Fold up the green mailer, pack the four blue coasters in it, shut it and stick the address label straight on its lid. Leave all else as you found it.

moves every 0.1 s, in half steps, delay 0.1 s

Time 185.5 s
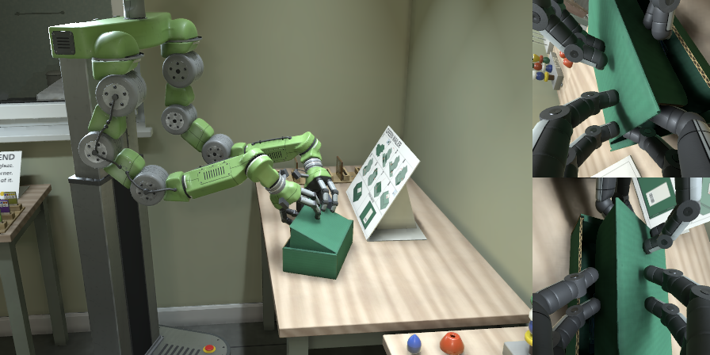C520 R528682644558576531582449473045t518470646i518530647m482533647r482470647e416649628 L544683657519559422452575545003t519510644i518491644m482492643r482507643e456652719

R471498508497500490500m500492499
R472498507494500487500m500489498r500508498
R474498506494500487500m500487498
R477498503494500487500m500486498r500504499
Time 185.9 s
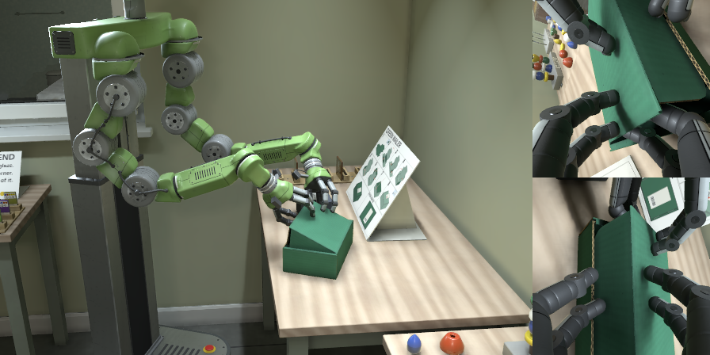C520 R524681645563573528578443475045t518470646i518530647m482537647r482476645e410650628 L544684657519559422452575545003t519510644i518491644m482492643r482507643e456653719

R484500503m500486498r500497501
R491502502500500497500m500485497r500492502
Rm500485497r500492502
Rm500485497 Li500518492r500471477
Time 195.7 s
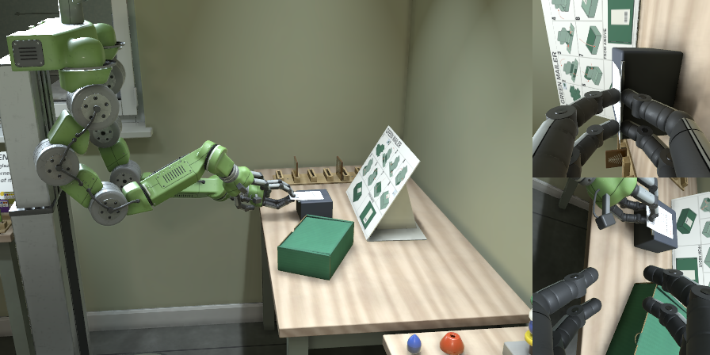C520 R490673661547570554578439512045t518470646i518530647m482530646r482470647e394649594 L518692710598516510484599498000t518506648i518492647m482492647r482506647e381666692

L497458500m500504497r500495497
L496442498500500503500
L499426498499500508500t500496498
L500416500499500511500
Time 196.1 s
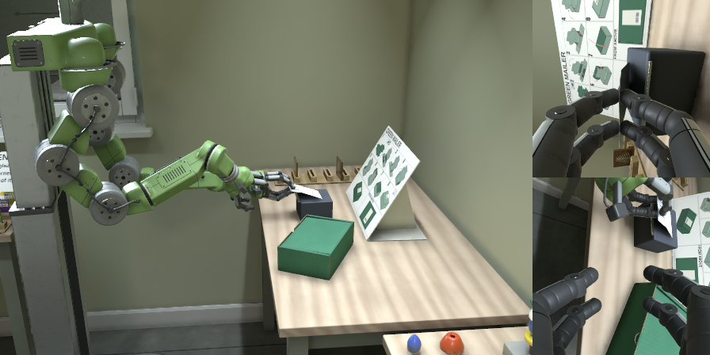C520 R490673661547570554578439512045t518470646i518530647m482530646r482470647e394649594 L518681710598518510482598498000t518505647i518492647m482492646r482505646e380661692

L498420501499500511500
L497448500
L499480498500500503500
L499498498
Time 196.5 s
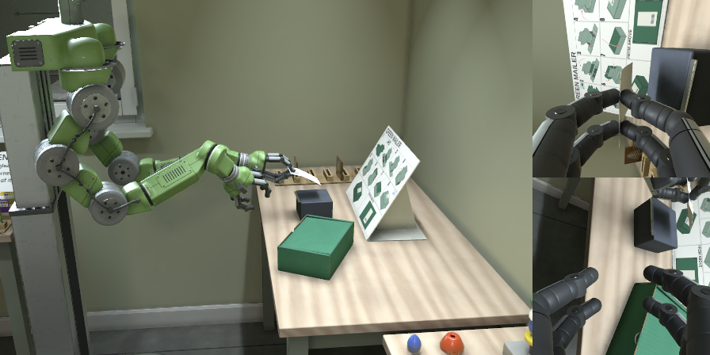C520 R490673661547570554578439512045t518470646i518530647m482530646r482470647e394649594 L518668710597524510476597498000t518505647i518492647m482492646r482505646e381658692

hold
R502498496t500502500i500497500m500497500r500503500 L499498493500502503500
R520498471494498499500t500508500i500491500m500492500r500508500 L504488461500508513500
R544498444492496499500t500512500i500487500m500488500r500512500 L508478424500516526500
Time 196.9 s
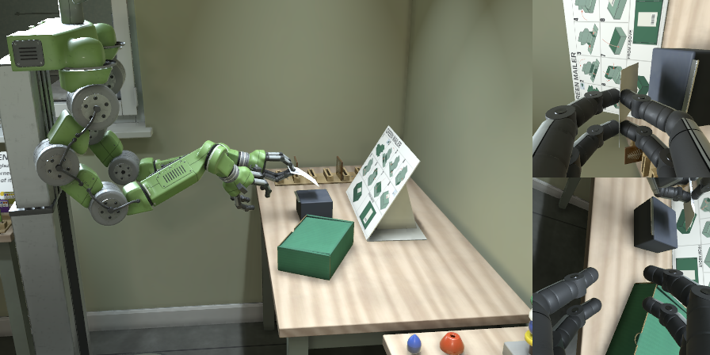C520 R490673661547570554578439512044t518470646i518530647m482530646r482470647e394649595 L518668710596525509475597498000t518505647i518492647m482492646r482505646e381658692

R559498429489494499500t500512500i500488500m500488500r500511500 L513472405501518533500
R560498425487494500500t500503499i500494498m500494498r500506498 L513474399502520534500
R559496427486494499500t500511496i500483493m500483494r500517494 L513476399501520533500
R557496428486496499500t501500500i500499500m500499500r500501500 L512480400500522531500
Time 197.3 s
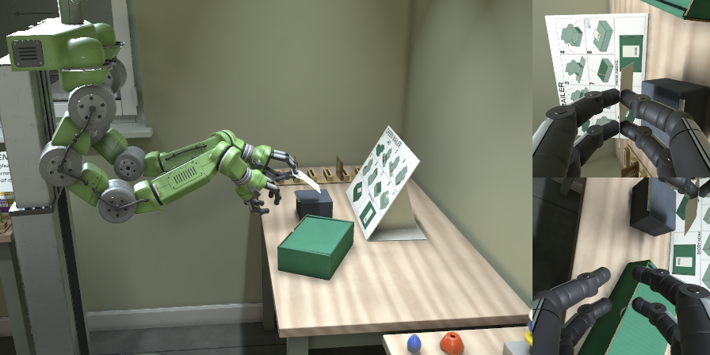C520 R502673646544574550577440520019t518482646i518517646m482517646r482483646e404648596 L520664689589546498454589503000t518505647i518492647m482492646r482505646e391652691

R557498428486496499500t500508498i500489497m500490497r500510497 L513490402499522521500
R557498428486496499500t500497502i500506503m500505503r500494503 L512500403496522508500
R557498428486496499500t500503499i500496499m500496499r500505499 L509512403494522489500
R557498431487496500500t500496502i500507503m500506503r500494503 L509518403493520475500
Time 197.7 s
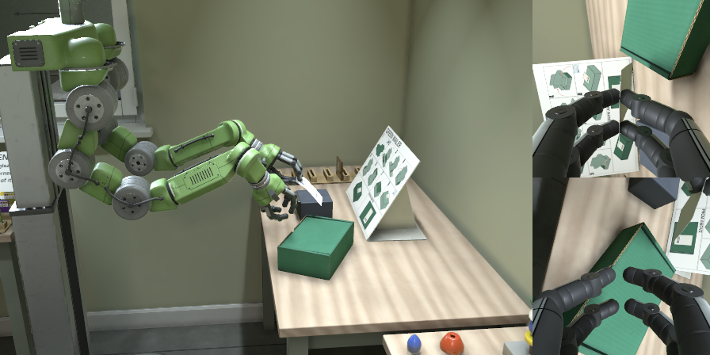C520 R515673631543578545576441529008t518487645i518511645m482511644r482489645e415645596 L523663669582556484445583510000t518505647i518492647m482492646r482505646e398650688

R559496429487494500500 L508528401490520469500
R559496429487494497500 L509530403491522466500
R557498428487496497500 L510536404489522465500
R552498434487496497500i500501500r500499500 L509532410489520468500
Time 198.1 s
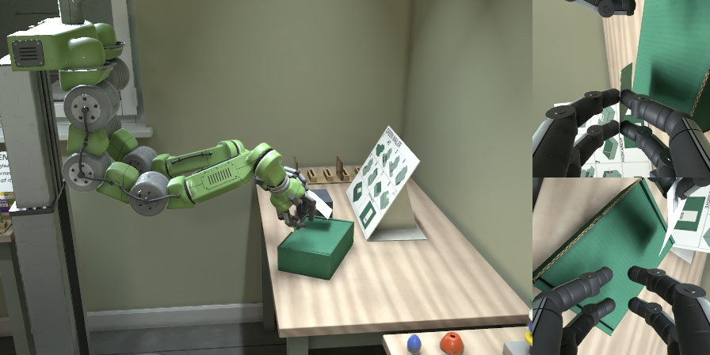C520 R526673619542581541574444536015t518484646i518515647m482515646r482485647e425642594 L525668651587540471462592511000t518505647i518492647m482492646r482505646e396653686

R533496458492498499500 L505522442492512478500
R510498484 L499506480
hold
hold
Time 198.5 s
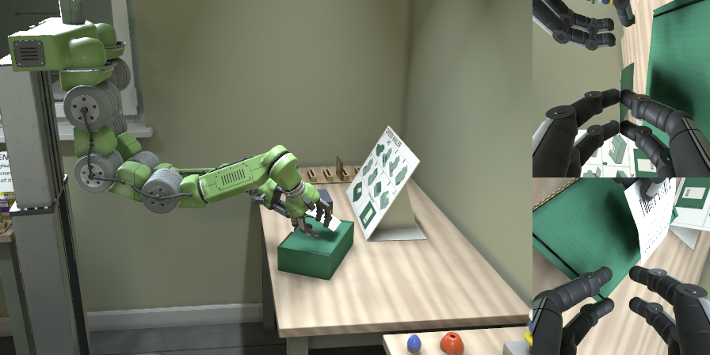C520 R533673609541583537574445540016t518484647i518516647m482516647r482484647e432639591 L527672638589525462477597510000t518505647i518492647m482492646r482505646e397656684

R497496503
Li500507498r500497499
R500498503 L501500502
hold
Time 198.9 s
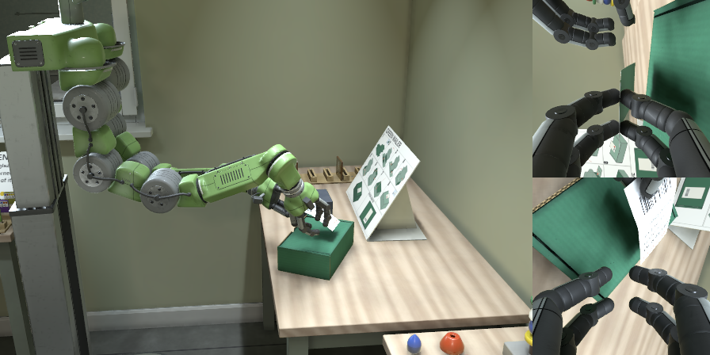C520 R533673609542583537573445540016t518484647i518516647m482516647r482484647e432639591 L527672638589524462478597509000t518505647i518492647m482492646r482505646e397656684

L500498503
hold
hold
R498498501
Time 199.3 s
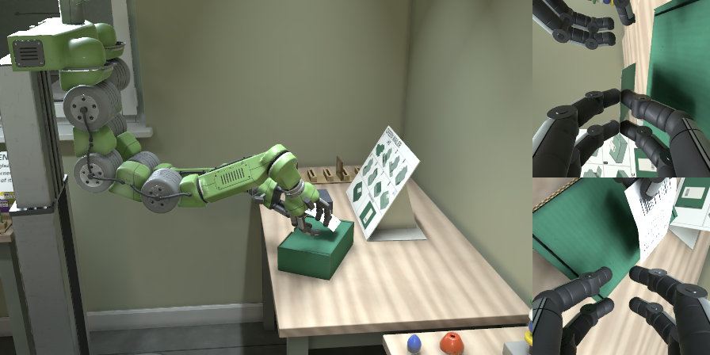C520 R533673609542583537573445540016t518484647i518516647m482516647r482484647e432639591 L527672638589524462478597509000t518505647i518492647m482492646r482506646e397656684

L497508500
L499524498
L499536498
L500538500
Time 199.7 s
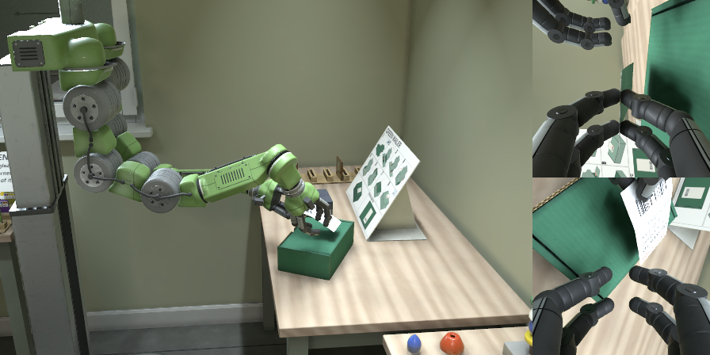C520 R533673609542583537573445540016t518484647i518516647m482516647r482484647e432639591 L527675638589524462478597509000t518505647i518492647m482492646r482506646e397657684

R508504517495508504500 L496534501503500507500
R528514544487522513500 L491532502510500522500
R543522566482532519500 L491522505514500533500
R548524575481538521500 L494514505516500536500
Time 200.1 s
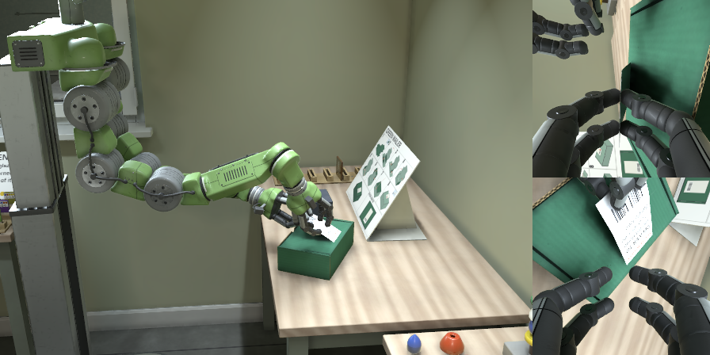C520 R537675614540587529580452536016t518484647i518516647m482516647r482484647e438636596 L526682638586534463469594514000t518505647i518492647m482492646r482506646e399656684

R548526575481538521500 L498508504516500539500
R546528573481538521500 L500502500517500540500
R535530556484530515500 L500500500514500533500
R519534533491516508500
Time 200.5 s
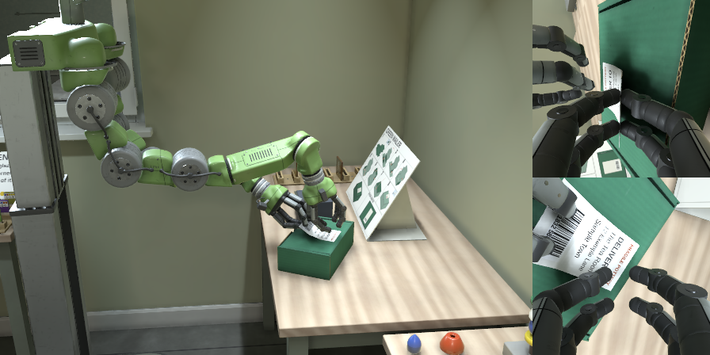C520 R546680627532594510592467521016t518484647i518516647m482516647r482484647e450628605 L526685639576557468448582522000t518505647i518492647m482492646r482506646e405651682

R504536515
R497536505
R497526503
R497518500
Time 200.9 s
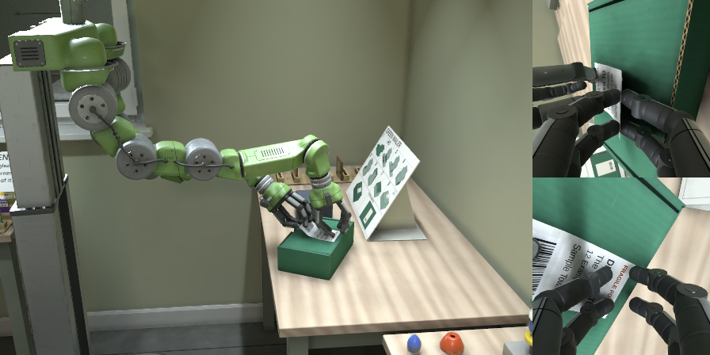C520 R549687631529596504595471515015t518485646i518516647m482516647r482484647e455625610 L526685639571563469442578525000t518505647i518492647m482492646r482506646e407649681

hold
Rt500497502r500498501
Rt500496502
Rr500497502 Lt500498499i500503498m500502499r500498499
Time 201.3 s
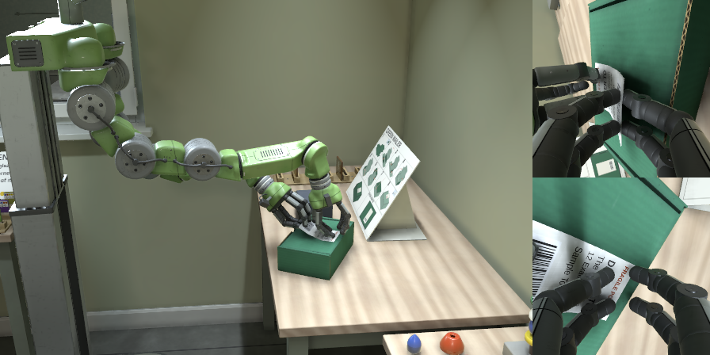C520 R549688632529596504594471515014t518486645i518516647m482516647r482486646e456625610 L526685639572563469442578525000t518505647i518492647m482492646r482506646e408649681

Lt500499500i500501500m500501500r500500501
Rt501495503r500496502 Lt500501500i500499500m500499500r500501500
Lt500502500i500498500m500498500r500502500
R497516500t501494503 Lt500503500i500497500m500497500r500503500
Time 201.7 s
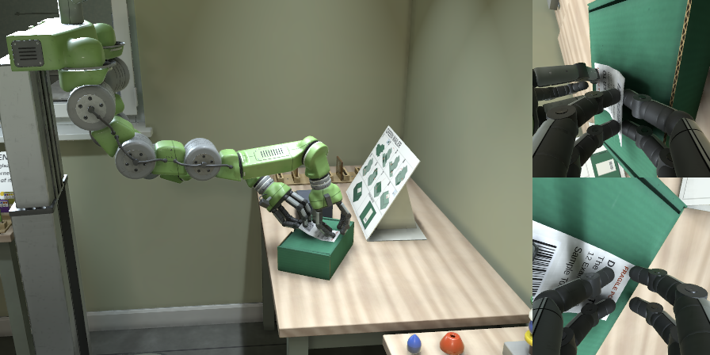C520 R549688632529596504594471515014t518486646i518516647m482516647r482486646e456625610 L526685639572563469442578525000t518506647i518492647m482492646r482507647e408649681

Rr500496502 Lt500503500i500497500m500496500r500503500
Rr500495502 Lt500509499i500493499m500492500r500509499
Rt501494503 Lt501510498m500494500r500509499
Rt501493503 Lt501509498m500497500r500509499
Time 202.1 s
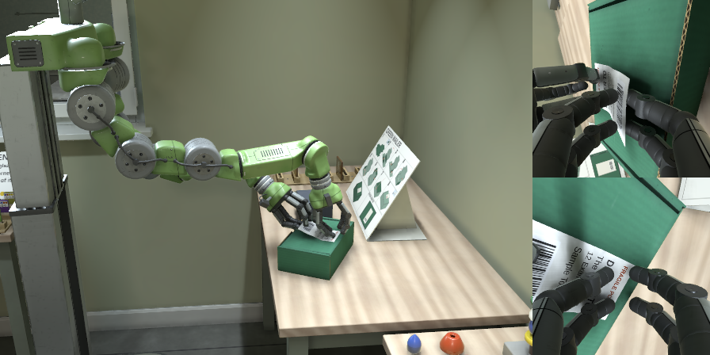C520 R549687632529596504594471515015t518485646i518516647m482516647r482485646e456625610 L526685638572563469442578525010t518513647i518487647m482486646r482513647e408649681

Li500498500
L494498502i500501500r500502500
Lt500496500i500505499m500504499r500494499
hold
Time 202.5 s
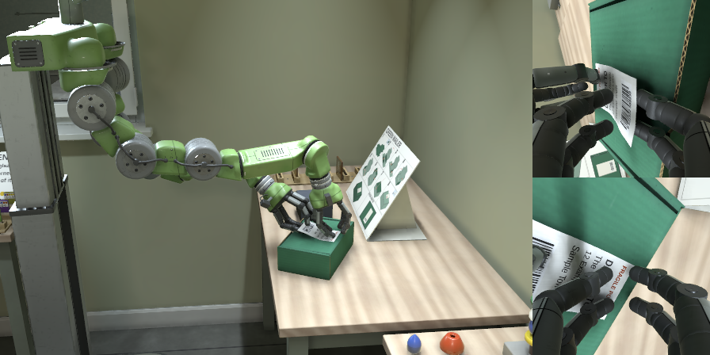C520 R549687632529596504594471515016t518485647i518516647m482516647r482484647e456625610 L526685638572563469442578525019t519519646i518485646m482484646r482518646e408649681

Lt500496500
Rr500495502 Lt500497499i500502499r500497499
Rt500493502 L478496510t500497499i500502499m500502499r500497499
L440494525t500498500m500501500
